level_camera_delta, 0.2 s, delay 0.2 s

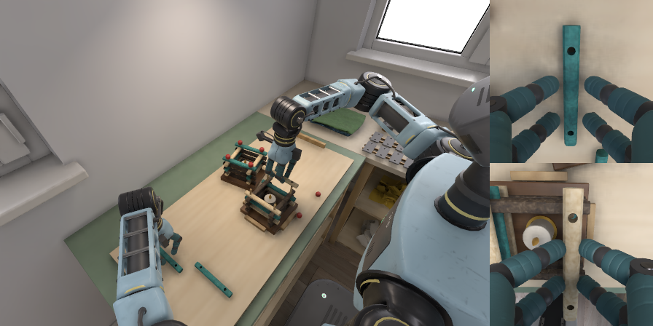R 106 534 514, 0 100 0, 62 0 78, 8, tips 19 -12 130, 19 13 131, -19 12 131, -19 -13 131. L -230 635 311, 0 100 0, 63 0 78, 20, tips 19 18 131, 19 -18 131, -19 -18 131, -19 18 131. Base. Camera 681, 0 69 73, 100 1 0

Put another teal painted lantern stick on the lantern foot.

R500535498500500500492t500510495i500482491m500481491r500519491 L501518500500500500499t500499500i500500500m500500500r500499500 B500500500
